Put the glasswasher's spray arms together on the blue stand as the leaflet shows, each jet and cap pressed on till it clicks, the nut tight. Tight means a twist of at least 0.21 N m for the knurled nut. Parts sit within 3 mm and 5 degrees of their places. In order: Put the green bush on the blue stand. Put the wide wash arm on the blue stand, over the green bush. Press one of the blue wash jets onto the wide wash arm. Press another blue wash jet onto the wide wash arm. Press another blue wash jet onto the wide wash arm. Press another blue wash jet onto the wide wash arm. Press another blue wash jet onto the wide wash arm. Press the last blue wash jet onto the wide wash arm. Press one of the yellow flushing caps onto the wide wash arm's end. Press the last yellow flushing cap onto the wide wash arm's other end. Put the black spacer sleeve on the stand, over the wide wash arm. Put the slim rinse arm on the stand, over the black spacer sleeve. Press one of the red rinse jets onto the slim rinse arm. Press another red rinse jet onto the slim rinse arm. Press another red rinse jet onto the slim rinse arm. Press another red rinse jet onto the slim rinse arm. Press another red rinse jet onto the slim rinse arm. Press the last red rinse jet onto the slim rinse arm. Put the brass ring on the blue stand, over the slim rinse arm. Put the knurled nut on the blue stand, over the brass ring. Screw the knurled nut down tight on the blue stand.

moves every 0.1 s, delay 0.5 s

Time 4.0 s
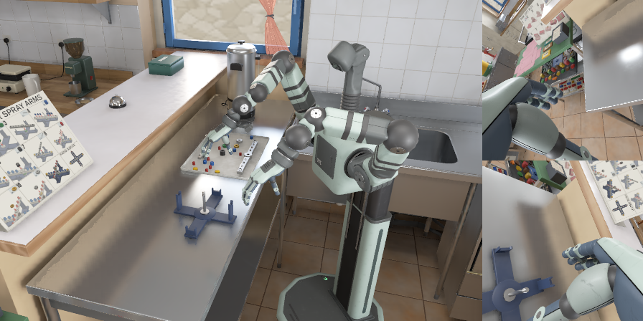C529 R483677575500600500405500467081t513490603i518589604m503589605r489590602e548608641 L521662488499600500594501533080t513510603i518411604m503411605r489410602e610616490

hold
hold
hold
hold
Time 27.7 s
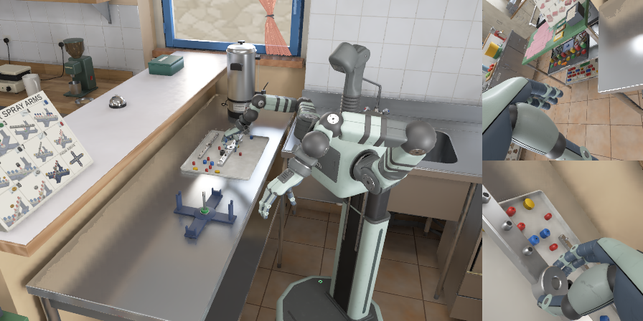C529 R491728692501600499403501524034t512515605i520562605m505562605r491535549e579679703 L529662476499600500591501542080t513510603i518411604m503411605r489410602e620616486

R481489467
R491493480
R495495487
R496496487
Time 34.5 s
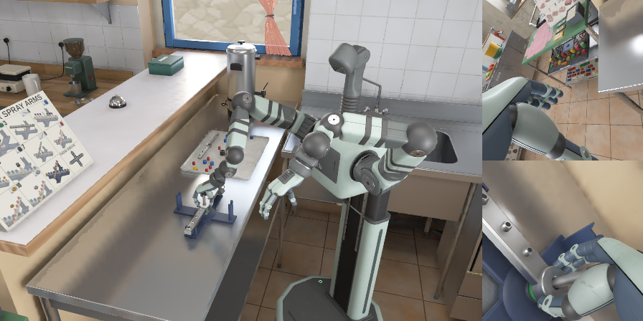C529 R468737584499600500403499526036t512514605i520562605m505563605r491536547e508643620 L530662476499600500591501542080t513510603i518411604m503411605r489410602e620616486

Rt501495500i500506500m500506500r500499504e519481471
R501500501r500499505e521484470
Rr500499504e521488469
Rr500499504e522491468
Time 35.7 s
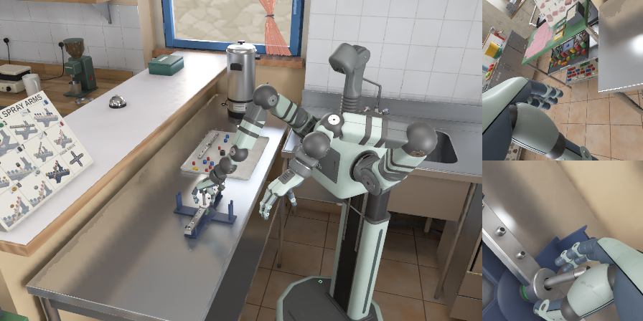C529 R468733584498600500403499526049t512508605i520569605m505570605r491534555e528628595 L530662476499600500591501542080t513510603i518411604m503411605r489410602e620616486

R502493552500501499500t500504500i500496500m500496500
R502494553500501499500t500501500i499498500m500499500
R502495553500501500500t501510498i499495499m500495499r500500499e494493528
R501495553500502500500t500502500i500499500m500499500r500499500
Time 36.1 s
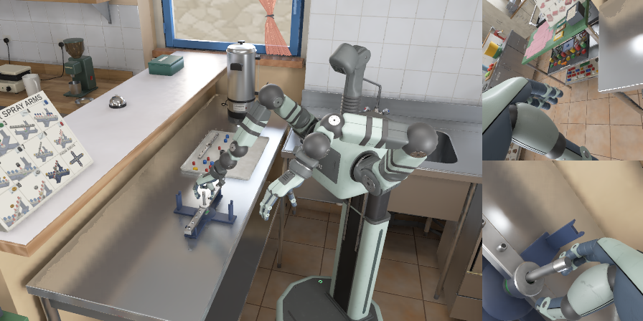C529 R468729594498600500404498527036t513515605i520563605m505563605r491534555e532624595 L530662475499600500591501542080t513510603i518411604m503411605r489410602e620616486

R501496553500502500500t500506499i500496499m500497499
R501497553t499497501i500501501m500501501r500500501
R502499553500501500500i500501500
R502499554500502500500
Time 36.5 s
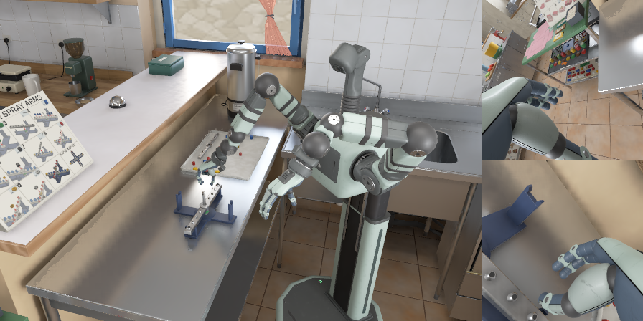C529 R468727613499600500404499528030t513518605i520560605m505561605r491534555e530620605 L530662476499600500591501542080t513510603i518411604m503411605r489410602e620616485

R501500553500502500500
R501501553500502500500
R501502553
R501503552500501500500
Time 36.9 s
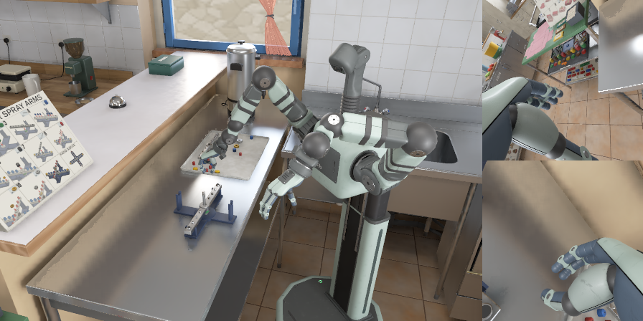C529 R469726636499600500405499530024t513522604i520558605m505559605r491534556e528617619 L530662476499600500591501542080t513510603i518411604m503411605r489410602e620616486

R502505552500502500500
R502507549
R502510543500502500500
R502512535
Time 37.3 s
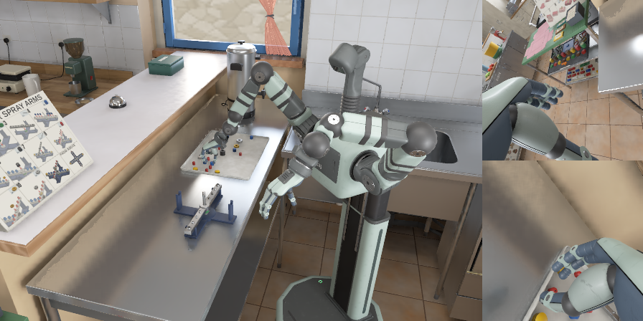C529 R470726658499600500406499533027t512520605i520559605m505559606r491534556e527618637 L530662476499600500591501542080t513510603i518411604m503411605r489410602e620616486

R501513524
R501513515
R501509507
hold
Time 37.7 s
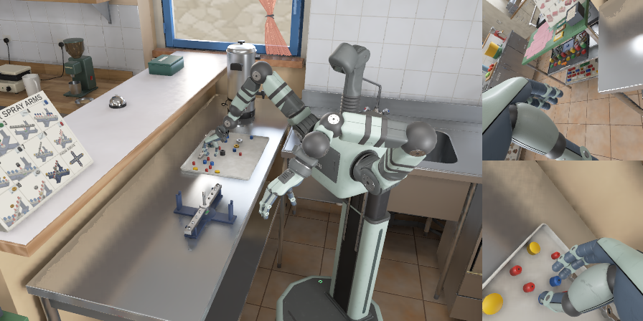C529 R470729680500600500406500534027t512520605i520559605m505559606r491534556e527622651 L530662476499600500591501542080t513510603i518411604m503411605r489410602e620616486

hold
hold
hold
hold
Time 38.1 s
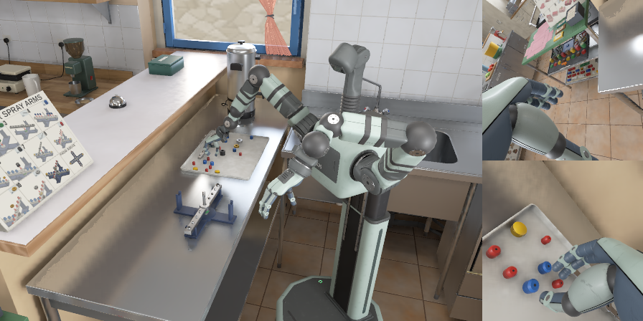C529 R470735689500600500406500535027t512520605i520559605m505559606r491534556e525628659 L529662476499600500591501542080t513510603i518411604m503411605r489410602e620616486

R501499499
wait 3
R500507498500501501500
R499516497
R499520497
R500518499t500503499i500499500m500497499
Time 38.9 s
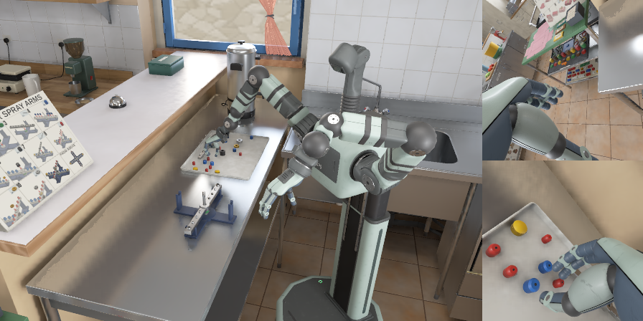C529 R470735689500600500406500535027t512520605i520559605m505559606r491534556e525629660 L529662476499600500591501542080t513510603i518411604m503411605r489410602e620616486

R501514500t500506499i500496500m500494499
R502510500t500506500
R502505500i500496500m500495500
Rt500503500i500496500m500496500
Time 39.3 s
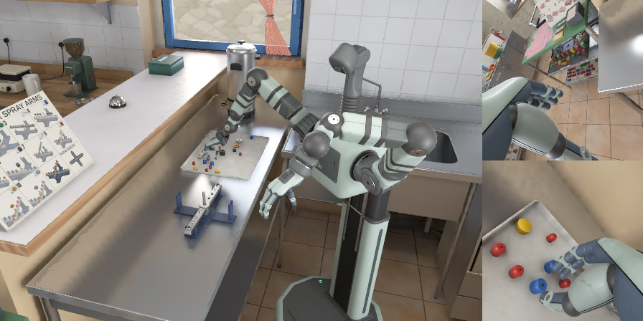C529 R470741688499600500407499536027t512520605i520559605m505559606r491534556e523633661 L530662476499600500591501542080t513510603i518411604m503411605r489410602e620616486

Rt500504500i500496500m500496500
Rt501500500i500496500m500501500
Rt500501500i499500500m501500500
Rt501506498i500499499m500498499r500500499
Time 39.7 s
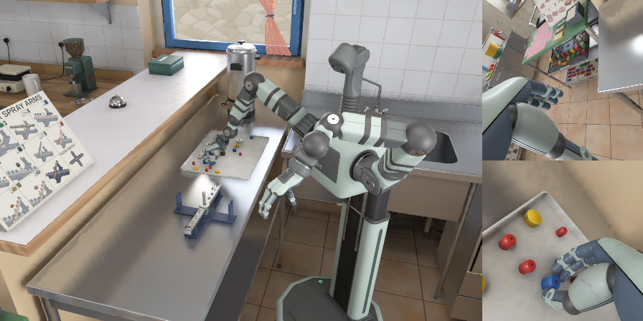C529 R470746688499600500407499536017t512525604i520555605m505554605r491534556e521636663 L529662476499600500591501542080t513510603i518411604m503411605r489410602e620616486

R501497499t501510497i499497499m500495498r500500497
R500490497t500508498i500497499m500496499
R499481494t500507498i499496499
R497474484r500500498
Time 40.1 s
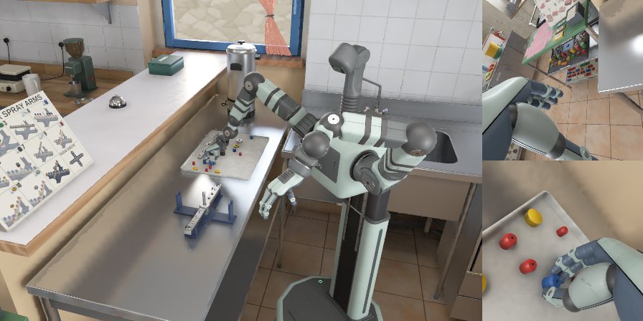C529 R470746688499600500407499536015t513525605i520552605m505553605r491534556e521636663 L529662476499600500591501542080t513510603i518411604m503411605r489410602e620616486

R495472474m500496498r500500498
R491472463500499500500r500500498
R489475455t500507498i500496499r500500498
R489478451500498500500t500508498r500500498
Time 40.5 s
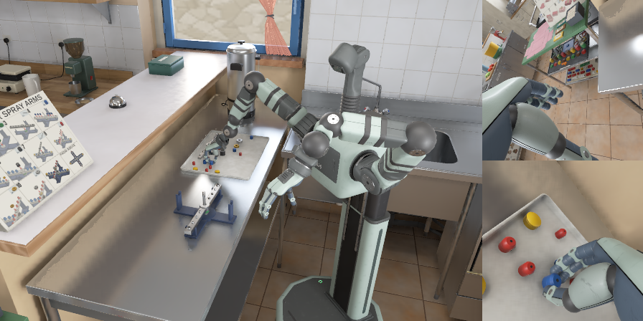C529 R469742687499600500407499536013t513527604i520553605m505552605r491534553e522633661 L529662476499600500591501542080t513510603i518411604m503411605r489410602e620616486

R489481448
R490485448500499499500r500501498
R491487447500499499500m499496499r500501498
R493488448500498500500i499496499
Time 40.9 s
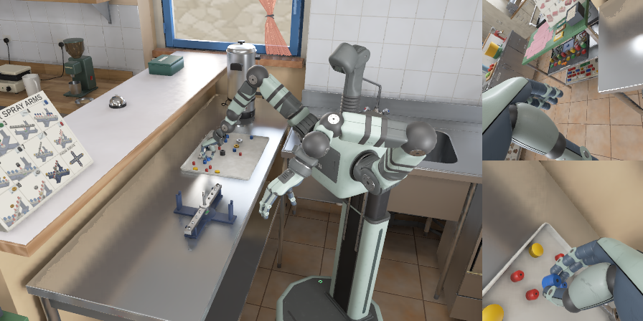C529 R465731673499600500406499535013t513527604i520553605m506552605r492534551e524624649 L530662476499600500591501542080t513510603i518411604m503411605r489410602e620616486

R493489447t501509498r500501499
R494491446500499500500t501509497i499495499m500494498r500501499
R495493446501499500500t501510497
R496494445
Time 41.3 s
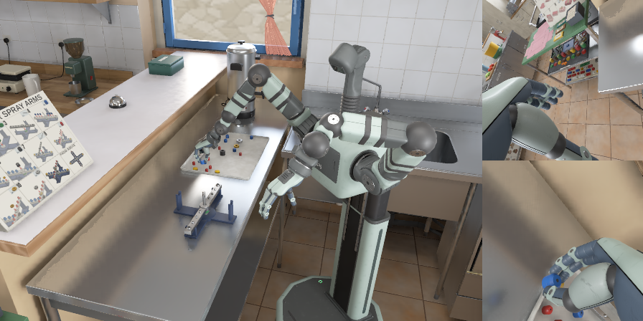C529 R461725653500600500406500534013t512527604i520552605m506552605r491534549e524620637 L530662476499600500591501542080t513510603i518411604m503411605r489410602e620616486

R497494446500498500500
R498495446
R499497446
R500498446500499500500i499494498
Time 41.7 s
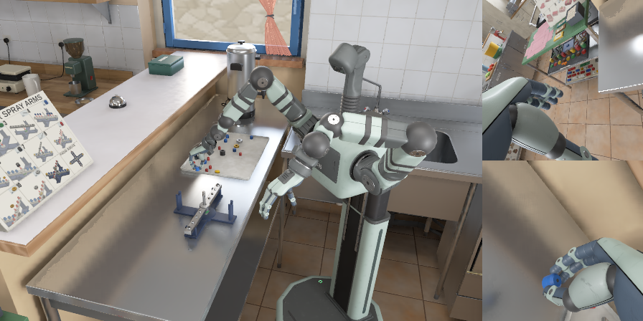C529 R457721628499600500405499532012t513527604i520552605m505552605r491536547e527619618 L530662476499600500591501542080t513510603i518411604m503411605r489410602e620616486

R501499446500498500500
R503500446t500511497
R504502446
R504504446500499501500e498517479
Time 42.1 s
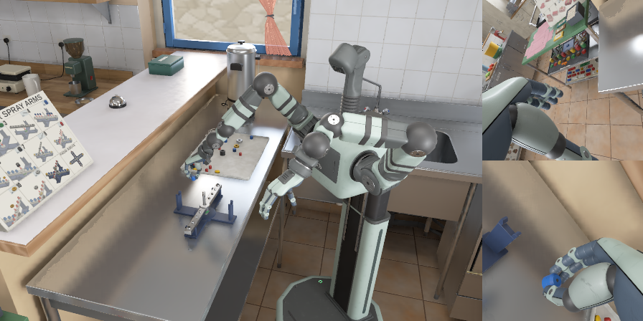C529 R455719607500600500405500530012t513527604i520552605m505552605r491536547e529620608 L530662476499600500591501542080t513510603i518411604m503411605r489410602e620616486

R505506448500498501500e492519486
R505508456e492520487
R505511464499499500500e493521487
R504512476e493519489
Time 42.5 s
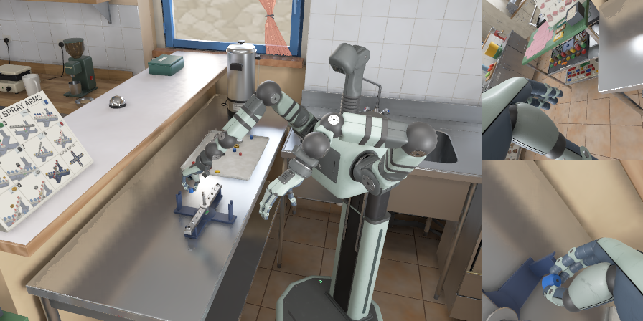C529 R456719581500600501404500528012t512527604i520552605m505552605r491536547e532626593 L530662476499600500591501542080t513510603i518411604m503411605r489410602e620616486

R503513485e492517493
R501508494e494511496
R501503499e497506499
hold
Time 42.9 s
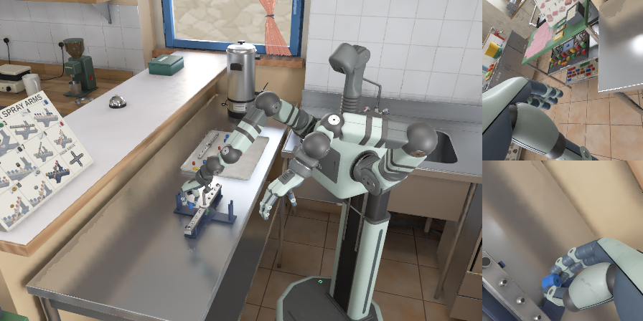C529 R457723561499600501404499526012t512527604i520552605m505552605r491536547e529633587 L530662475499600500591501542080t513510603i518411604m503411605r489410602e620616486

hold
hold
hold
R500500503
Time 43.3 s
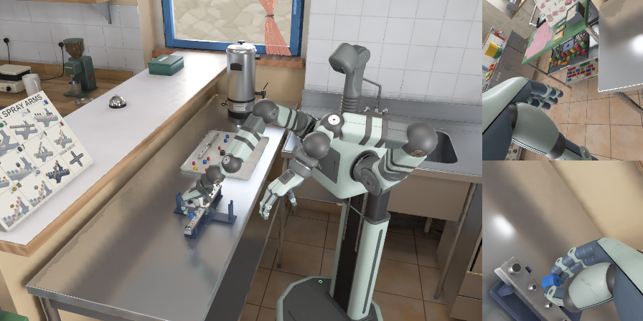C529 R458727556499600500403499526012t512527604i520552605m505552605r491536547e527637585 L530662475499600500591501542080t513510603i518411604m503411605r489410602e621616486

hold
R500500503
hold
hold
hold
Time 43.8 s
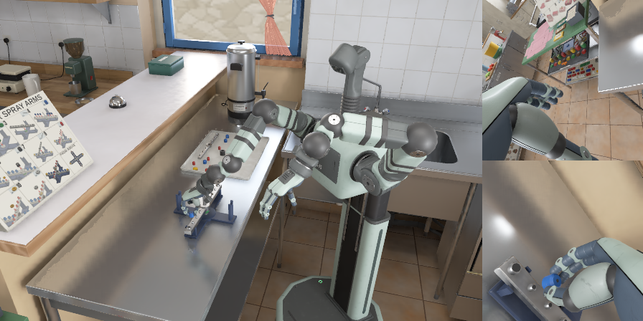C529 R458727557499600500403499526012t512527604i520552605m505552605r491536547e527637586 L530662475499600500591501542080t513510603i518411604m503411605r489410602e621617486

R503504498t502514496i499493498m500493497
R505508494t503522491i498489496m500489495e496509496
R504510495t504526489i498487495m499487494e494510498
R502508499t504527488i498486494m499486493e493509500
R501507502i498485494
R501504502t503526488
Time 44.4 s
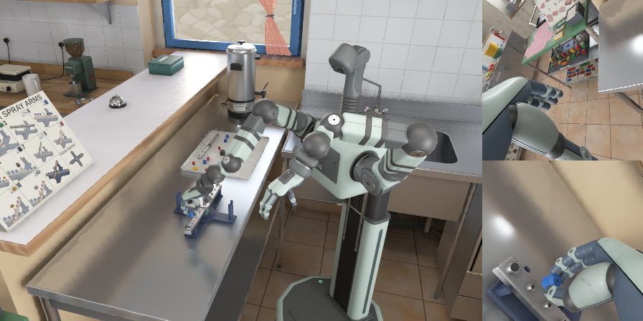C529 R458727557499600500403499526012t512527604i520552605m505552605r491536547e527638586 L530662475499600500591501542080t513510603i518411604m503411605r489410602e621617486

R501504502
R501505501
R501506501
R500506501
